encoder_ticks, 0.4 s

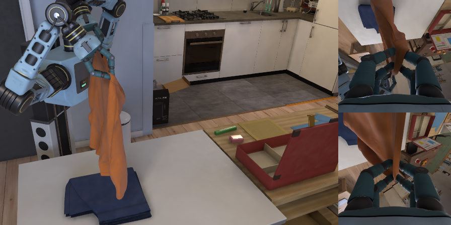R joints 131 76 -72 96 102 -108 -8, 417 -392 1329, 59 16 -79, 63 52 57, 0, tips 20 -9 130, 19 6 129, -19 6 129, -19 -8 130. L joints 155 0 -79 85 -56 83 132, 257 -162 1329, 47 -32 -82, 77 61 20, 0, tips 19 8 128, 19 -4 128, -19 -5 129, -19 6 129. Torso joints 696. Base. Camera 806 -1224 1677, -20 86 -47, 97 24 4
3533,2915,1232,3138,3214,814,1956,0,20,-9,130,19,6,129,-19,6,129,-19,-8,130,3814,2045,1151,3011,1413,2992,3556,0,19,8,128,19,-4,128,-19,-5,129,-19,6,129,696,0,0,2048

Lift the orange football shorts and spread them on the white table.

3533,2915,1232,3139,3213,815,1957,0,19,17,113,19,-30,101,-19,-29,101,-19,30,100,3815,2049,1151,3014,1413,2992,3556,0,18,-14,115,19,27,103,-19,28,102,-19,-27,103,696,0,0,2048
